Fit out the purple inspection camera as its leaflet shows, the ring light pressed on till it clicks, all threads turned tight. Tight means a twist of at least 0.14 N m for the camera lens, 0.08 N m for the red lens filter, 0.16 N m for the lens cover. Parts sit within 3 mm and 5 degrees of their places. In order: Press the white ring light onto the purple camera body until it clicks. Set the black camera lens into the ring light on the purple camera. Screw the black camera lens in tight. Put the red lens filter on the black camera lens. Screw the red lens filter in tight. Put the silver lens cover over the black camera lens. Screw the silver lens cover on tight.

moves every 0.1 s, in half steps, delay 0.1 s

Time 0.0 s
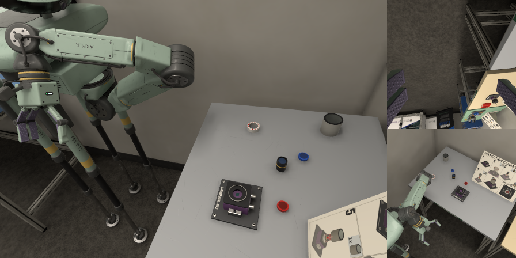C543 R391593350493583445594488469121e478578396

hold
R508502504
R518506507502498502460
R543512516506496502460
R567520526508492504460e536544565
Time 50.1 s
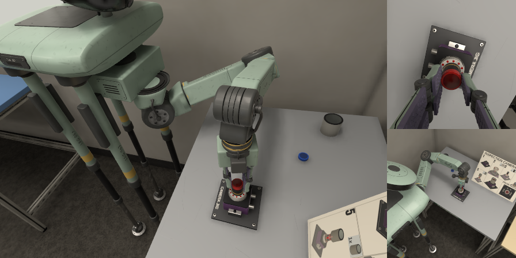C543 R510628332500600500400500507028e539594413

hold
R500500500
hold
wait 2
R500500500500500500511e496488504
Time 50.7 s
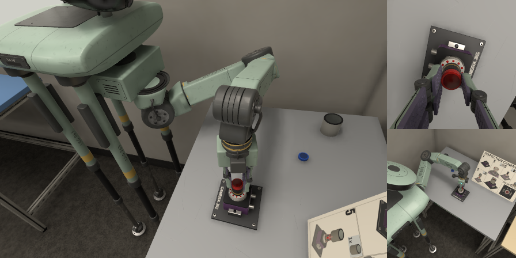C543 R510628332500600500400500507028e539594413

R498502500500492500500e494482508
R498500500500450500500e489466514
R500500500500404500500
R502500500500382500500
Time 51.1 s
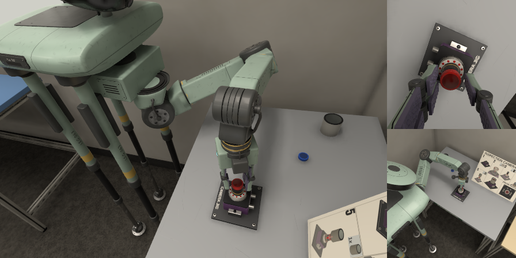C543 R509628332500600500404500472040e536587416

R500500500500378500500e473440521
R500500500500378500500e482464513
R500498500500378500500e494490504
R500500500498378500500e502506500
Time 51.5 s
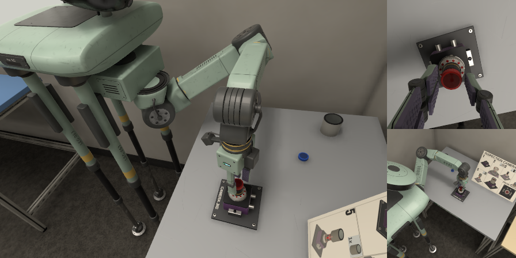C543 R509628332500600501462500407040e533580418

R500500500500378500500e504506500
R500500500500376500500e500500500
R500500498500380500500e498498500
R500500500500380500500e502504500
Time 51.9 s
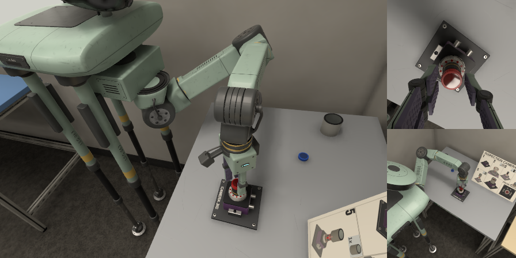C543 R509628332500600500548500412040e533580418

R500500500500376500500e500500500
R500500500500376500500e498496500
R500500500500376500500e502506498
R500500500500376500500e502504498
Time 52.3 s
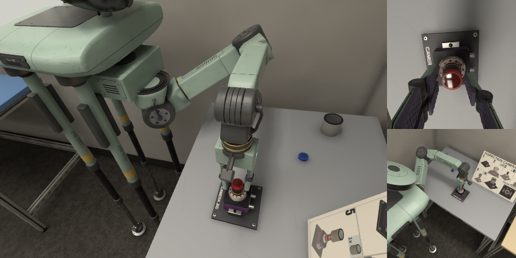C543 R509628332500600500599500483040e533580418

R500500500500378500500e498496500
R500500500502378500500e498496500
R500500500502378500500e502504498
R500500500500378500500e500500500
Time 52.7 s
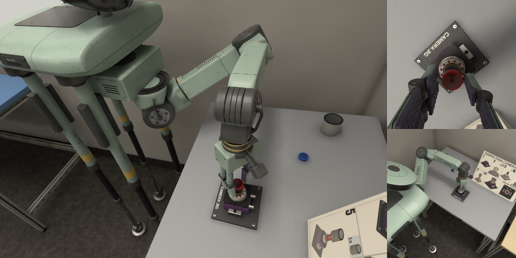C543 R509628332500600500575500566040e533580418

R500500500500384498481e502502500
R500500502500426500500
R500500500500472500500
hold
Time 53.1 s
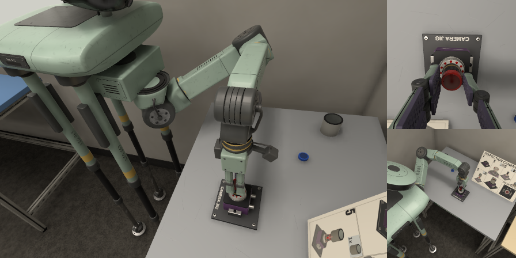C543 R510628332500600500529500596029e533580419

R500500500500508500500
R500500500500550500500e514530489
R500500500500596500500
R500500500500618500500e519544481
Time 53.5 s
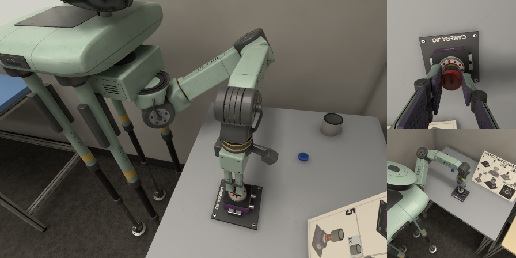C543 R510628332500600500560500580029e536586417

R500500498500622500500e512526488
R500500498500626500500e504508496
R498500498500622500500e502504498
R498500500500622500500e500500500
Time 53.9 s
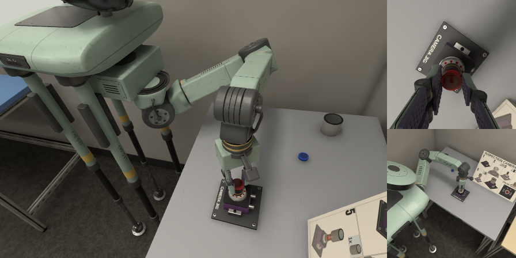C543 R510628332500600500600500503028e537589415

R498500498500622500500e498494502
R498500498500624500500e500500500
R498500500500622502500e500500500
R498500500500626502500e498496502
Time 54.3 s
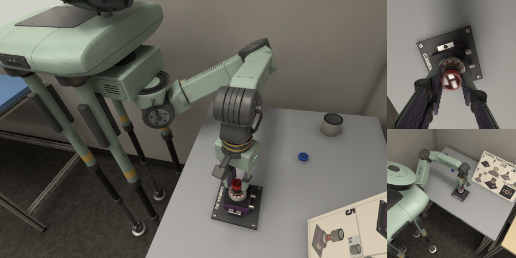C543 R510628332500600500565500424028e537589415

R498500500500626502500e498494502
R498500500500624502500e500500500
R498500500500622502500e502504500
R496500500500624502500e502506498
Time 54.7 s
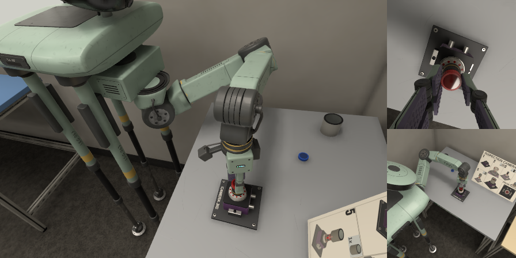C543 R510628332500600500481500402028e537589415

R498500500500624502500e500500500
R498500500500624502500e502504500
R498500500500624502500e504508498
R498500500500624500500e504510496
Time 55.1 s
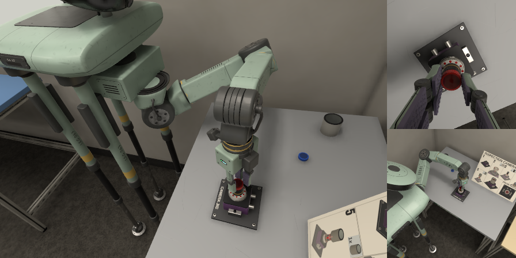C543 R510628332500600500411500454028e537589415

R498500502500616502500e502506498
R498500502500576502500
hold
hold
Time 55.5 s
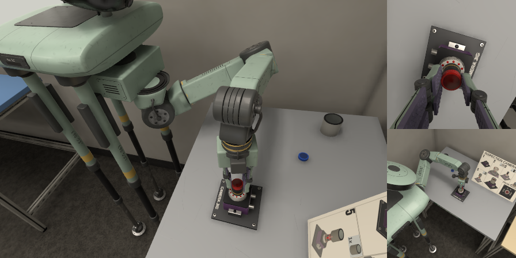C543 R510628332500600500400500508028e538591415

hold
R498500500500500500511
R498500500500490500500
R500500500500448502500
R500500500500404502500
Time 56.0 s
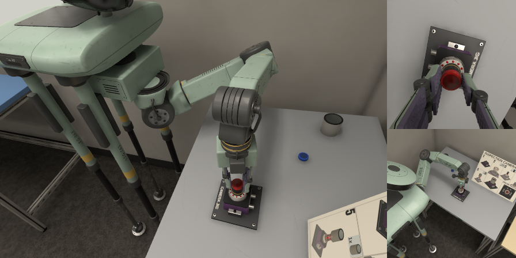C543 R509628332500600500400500501036e537589415

R500498502500382500500e473440521
R500498502500380500500e479456515
R502500500500376500500e488476508
R502500500500378500500e498496502
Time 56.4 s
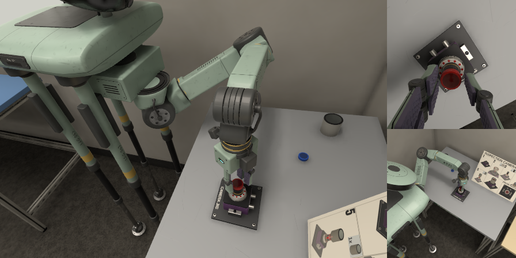C543 R509628332500600500432500426040e533580418

R500500500500374500500e502504498
R498500500500376500500e500500500
R500500500500378500500e498496500
R500500500500378500500e502504500
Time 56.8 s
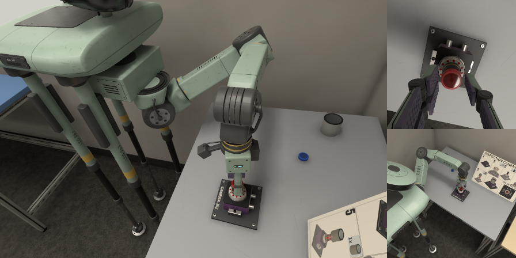C543 R509628332500600500515500401040e533580418

R500500500500376500500e502504500
R500500500500378500500e498496500
R500500500500376500500e500500500
R500500500500378500500e502504498
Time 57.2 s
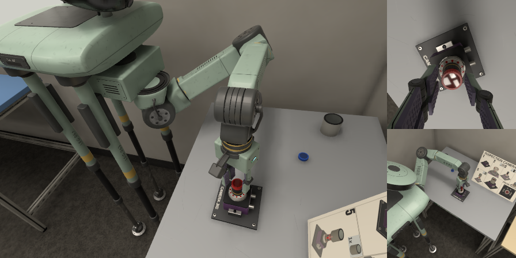C543 R509628332500600500587500451040e533580418

R500500500500376500500e498498500
R500500500500378500500e498498500
R500500500500376500500e502504498
R500500500500376500500e500500498
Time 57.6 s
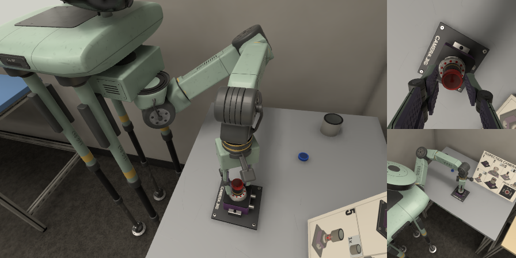C543 R509628332500600500592500538040e533580418

R500500500502378500500e498496500
R500500500502386500481e504506496
R500500500500428500500e506512496
hold
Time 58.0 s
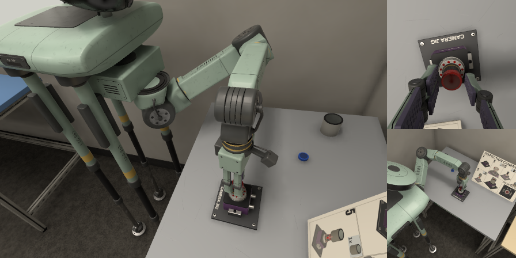C543 R509628332500600500534500594036e534581418

hold
R500500500500510500500
R500500500500550500500
R500500500500596500500
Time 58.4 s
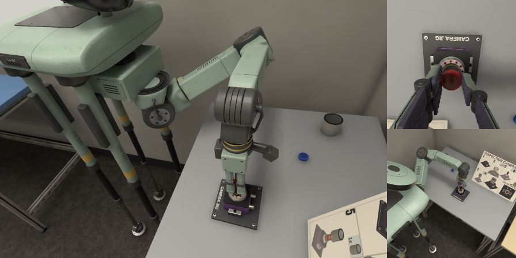C543 R510628332500600500535500593029e535583417

R500500500500618500500e515536485
R500500500500624500500e512528490
R498500498500624500500e504508496
R498500498500622500500e500498502
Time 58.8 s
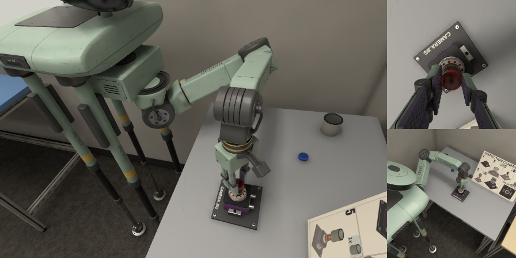C543 R510628332500600500594500535028e537589415

R498500500500620502500e500500502
R498500500500624502500e498496502
R498500500500626502500e500498502
R498500500500622502500e502504498
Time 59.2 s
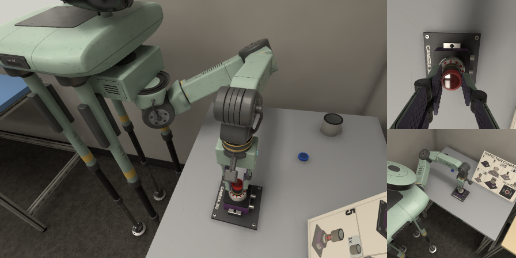C543 R510628332500600500586500449028e537589415

R498500500500622502500e500500500
R498500500500622502500e496492504
R498500500500624502500e500502500
R498500500500624502500e500502498
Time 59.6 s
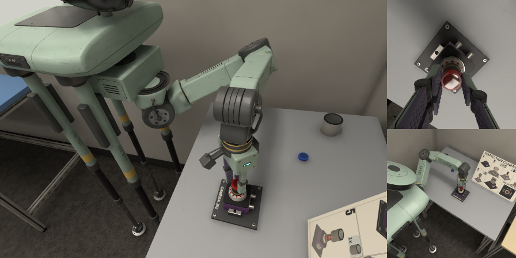C543 R510628332501600500514500401028e537589416

R498500500500622502500e500498500
R498500500500624502500e500500500
R498500500500626502500e498496500
R498498500500622502500e500500498
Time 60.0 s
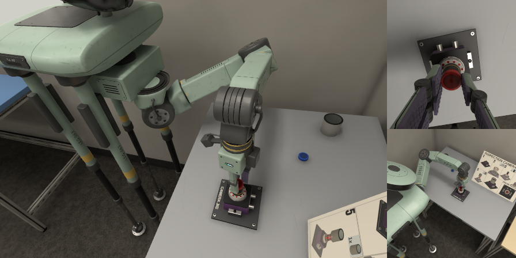C543 R510628332500600500431500428028e537588416

R498498500500622500500e504508496
R498498500500616500500e510524490
R498498500500574500500
hold
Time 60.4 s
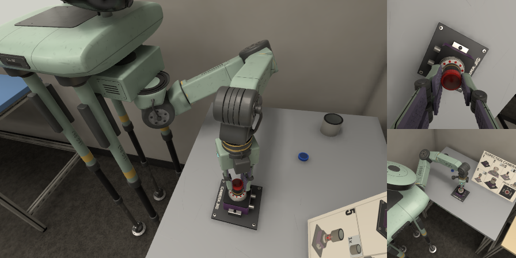C543 R510628332500600500400500502028e538592414

hold
hold
R498498502500500500511
R498498502500492500500
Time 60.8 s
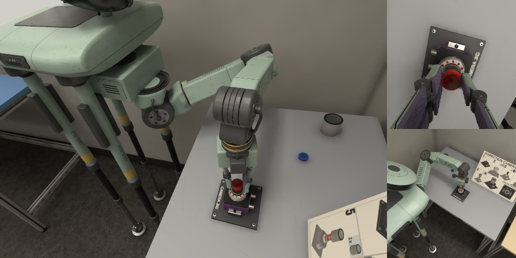C543 R510628332500600500400500508029e538592414

R500498500500452500500
R502500500500408500500e481450517
R500500500500384502500
R500500500500380500500
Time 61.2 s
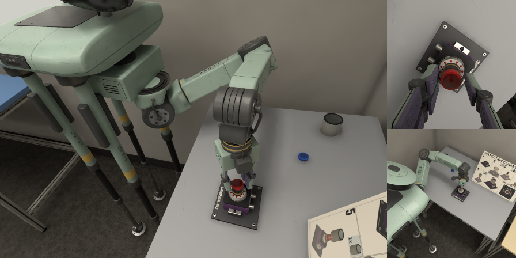C543 R509628332500600500411500454040e535584417

R500500500500382500500e486472509
R500500500500382500500e498496502
R500500500500378500500e500500502
R500500500500382500500e500500500
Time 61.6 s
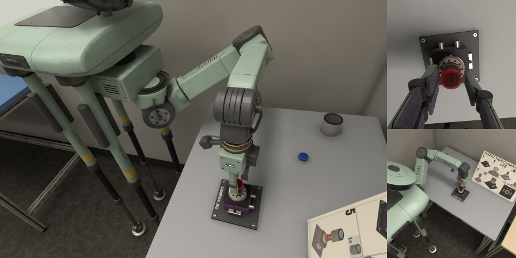C543 R509628332500600500478500402040e533580418

R500500500500382500500e502506500
R500500500500382500500e502504500
R500500500500380500500e500500500
R500500500500380500500e502504500
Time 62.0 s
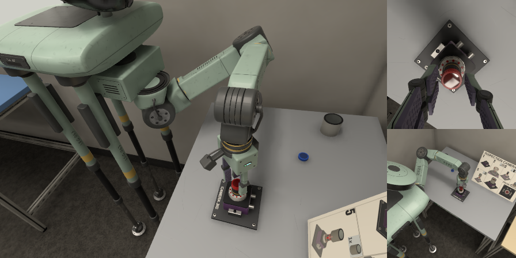C543 R509628332500600500560500420040e533580418

R500500500500382500500e496494502
R500500500500380500500e496494502
R500500500500380498500e502504498
R500500500500382500500e502504498
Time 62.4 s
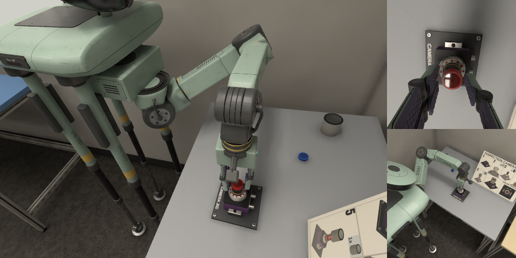C543 R509628332500600500600500495040e533580418

R500500500500382500500e498496500
R500500500500380500500e502504498
R500500500500380500500e502506498
R500500500500388500481e500500498
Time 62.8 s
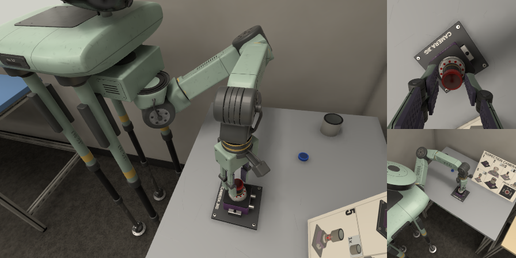C543 R509628332500600500568500573040e533581418

R500500500502430500500
hold
hold
R500500500498510500500
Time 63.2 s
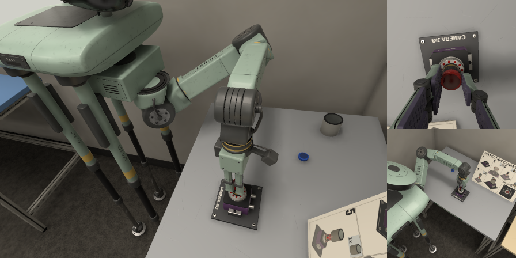C543 R510628332500600501543499590029e533580418

R500500500498550500500
R500500498500592500500
R500500498500616502500
R500500498498620502500e514534489
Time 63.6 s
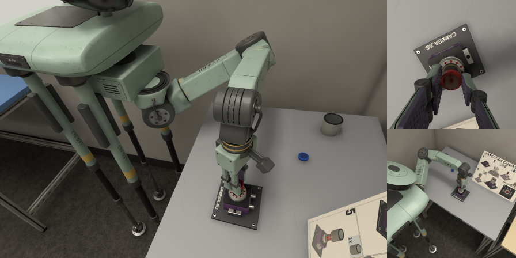C543 R510628332500600501584500554028e536587416

R498500498498620502500e504512496
R498500498498620502500e502508498
R498500498500622502500e500500502
R498500498500620502500e502502500
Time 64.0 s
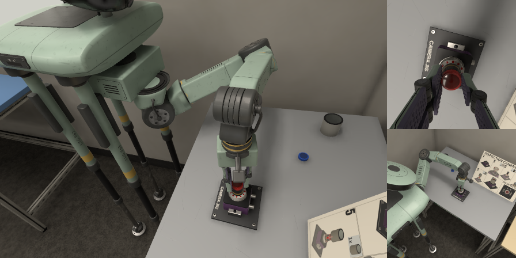C543 R510628332501600500595499470028e537588415

R498500498500618502500e502504500
R498500498500620502500e500500502
R498500500500622502500e500502500
R496500500500620502500e500502500
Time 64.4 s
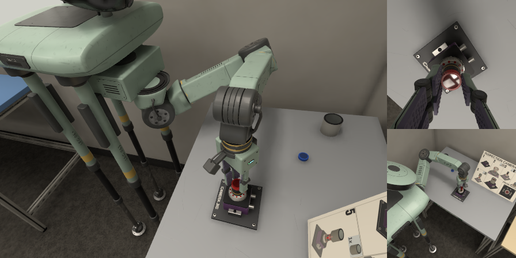C543 R510628332501600500539499408028e537589416

R496500500500620502500e498496500
R496500500502620502500e502504496
R496500500502620502500e502502498
R498500500502624502500e498494500
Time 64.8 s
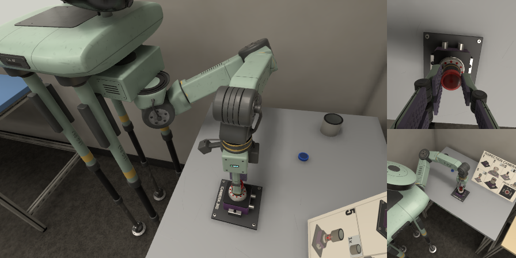C543 R510628332501600499455500411028e537589415

R498500502502622502500e500500498
R498500502502616502500e500498498
R498500502502594500500e500498498
R498500502500574500500
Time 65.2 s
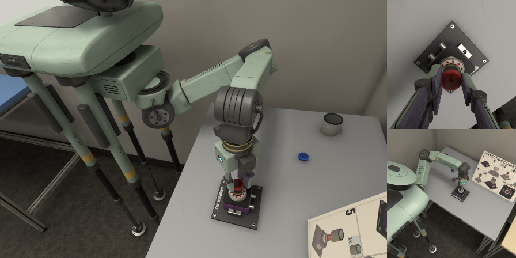C543 R510628332500600500404500471028e537589415

R498500502500550500500
R498498502502532500500
R498498502502516500500
hold
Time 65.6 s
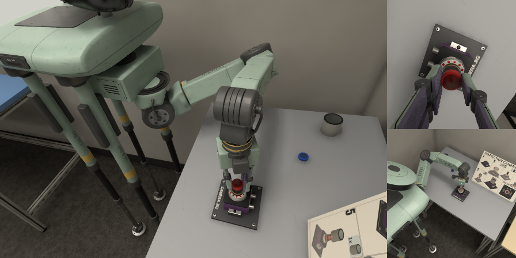C543 R510628332500600500400500496028e538592414

R498498502500502500500
hold
R500498502500502500523
hold
R500498502500500500500
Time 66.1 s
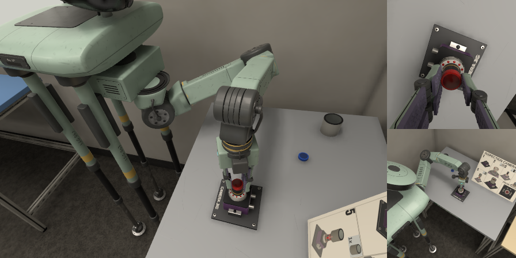C543 R510628332500600500400500498034e538592414

R500492500
R500482500
R506470506500492500500
R519462513500478500524
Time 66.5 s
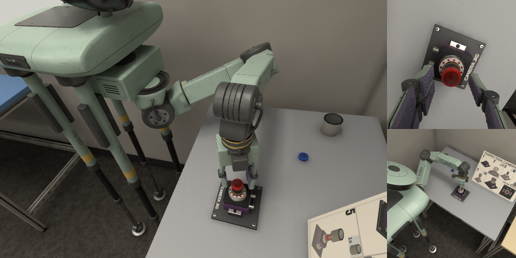C543 R510624333500600500400500495052e538590414

R549468534500454500500
R578482553502434500500e479480575
R597494568500420500500
R601500570500416500500
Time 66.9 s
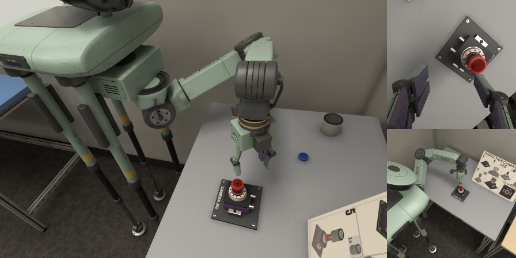C543 R525620343500600500412500453075e534587428

R603504570500414500500
R605508574502412500500
R603510572502414498500
R603512570502412498500
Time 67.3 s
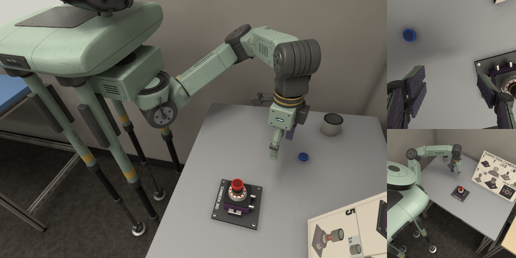C543 R546621358499600500457500410076e528586442

R603514570500412498500e475488537
R605516572500414498500
R603516572502416498500
R603518572502414498500
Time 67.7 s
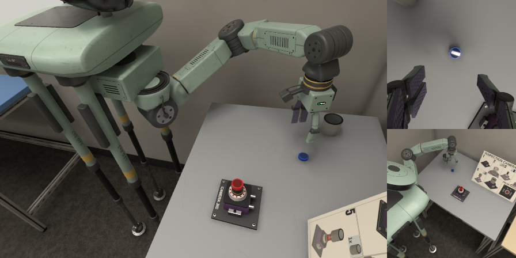C543 R569624373499600500520500402076e524585448

R601520568500414498500
R601522568500414498500
R599524566502418498500
R592526563502422498500
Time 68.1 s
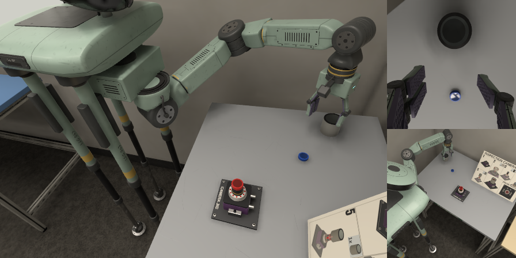C543 R590629388499600500574501432076e525586448

R574524549502436498500
R549520530500456498500
R529516515500474496500
R514512505502486498500
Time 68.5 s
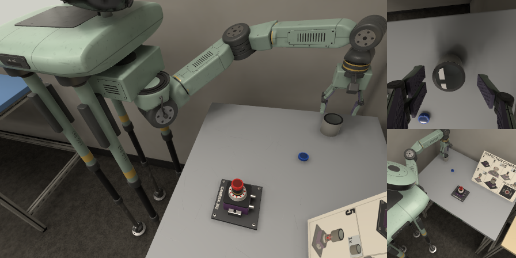C543 R601633396499600499593500463076e527588445

R504506502
hold
hold
hold
R486502491
